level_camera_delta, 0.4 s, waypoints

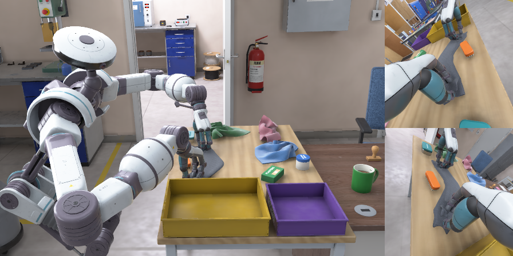R -26 734 1324, 1 100 1, 60 -1 80, 28, tips 21 33 153, 30 81 155, 6 82 154. L 21 734 1622, 0 100 -1, -35 1 94, 26, tips 21 -34 153, 29 -80 155, 6 -80 154. Base. Camera 757, -1 37 93, 100 3 0

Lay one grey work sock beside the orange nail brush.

R505504506499500501487t500507500i500491500m500493500 L503504494501500500487t500494500i500509500m500507500 B500500500
